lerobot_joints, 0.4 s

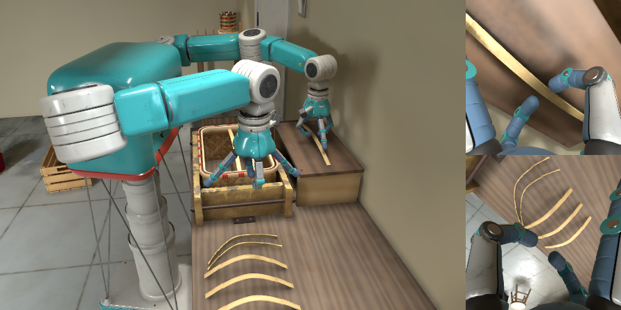R joints 96 84 -81 112 -72 88 -60, 415 -336 227, -1 0 -100, 32 -95 -1, 21, tips 0 -17 111, 92 0 112, 0 17 111, -95 0 110. L joints 97 22 -84 53 -79 85 -116, 570 62 143, 0 0 -100, -97 -24 0, 20, tips 0 17 111, 97 0 108, 0 -17 111, -96 0 108. Torso joints 391. Base. Camera 467 -929 628, -14 86 -49, 99 14 -3
{"right_j1.pos": 96.0, "right_j2.pos": 83.9, "right_j3.pos": -81.1, "right_j4.pos": 112.5, "right_j5.pos": -71.9, "right_j6.pos": 88.1, "right_j7.pos": -60.4, "right_grip.pos": 17, "right_thumb_x.pos": 0.0, "right_thumb_y.pos": -17.3, "right_thumb_z.pos": 111.1, "right_index_x.pos": 92.0, "right_index_y.pos": 0.0, "right_index_z.pos": 112.2, "right_middle_x.pos": 0.0, "right_middle_y.pos": 17.3, "right_middle_z.pos": 111.2, "right_ring_x.pos": -95.0, "right_ring_y.pos": 0.0, "right_ring_z.pos": 109.7, "left_j1.pos": 97.2, "left_j2.pos": 22.3, "left_j3.pos": -83.7, "left_j4.pos": 53.5, "left_j5.pos": -78.9, "left_j6.pos": 85.3, "left_j7.pos": -116.3, "left_grip.pos": 16, "left_thumb_x.pos": 0.0, "left_thumb_y.pos": 16.8, "left_thumb_z.pos": 110.9, "left_index_x.pos": 96.7, "left_index_y.pos": 0.0, "left_index_z.pos": 108.0, "left_middle_x.pos": 0.0, "left_middle_y.pos": -16.5, "left_middle_z.pos": 111.1, "left_ring_x.pos": -96.1, "left_ring_y.pos": 0.0, "left_ring_z.pos": 108.5, "t1.pos": 391.4, "forward.pos": 0.0, "left.pos": 0.0, "turn_left.pos": 0.0}

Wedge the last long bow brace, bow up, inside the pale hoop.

{"right_j1.pos": 96.0, "right_j2.pos": 83.9, "right_j3.pos": -81.1, "right_j4.pos": 112.5, "right_j5.pos": -71.9, "right_j6.pos": 88.2, "right_j7.pos": -60.4, "right_grip.pos": 17, "right_thumb_x.pos": 0.0, "right_thumb_y.pos": -17.0, "right_thumb_z.pos": 111.3, "right_index_x.pos": 95.9, "right_index_y.pos": 0.0, "right_index_z.pos": 108.3, "right_middle_x.pos": 0.0, "right_middle_y.pos": 16.7, "right_middle_z.pos": 111.0, "right_ring_x.pos": -96.1, "right_ring_y.pos": 0.0, "right_ring_z.pos": 108.8, "left_j1.pos": 96.9, "left_j2.pos": 22.3, "left_j3.pos": -83.8, "left_j4.pos": 53.6, "left_j5.pos": -79.1, "left_j6.pos": 85.0, "left_j7.pos": -116.3, "left_grip.pos": 4, "left_thumb_x.pos": 0.0, "left_thumb_y.pos": 9.3, "left_thumb_z.pos": 110.9, "left_index_x.pos": 96.2, "left_index_y.pos": 0.0, "left_index_z.pos": 107.6, "left_middle_x.pos": 0.0, "left_middle_y.pos": -8.1, "left_middle_z.pos": 111.2, "left_ring_x.pos": -95.6, "left_ring_y.pos": 0.0, "left_ring_z.pos": 108.3, "t1.pos": 391.4, "forward.pos": 0.0, "left.pos": 0.0, "turn_left.pos": 0.0}
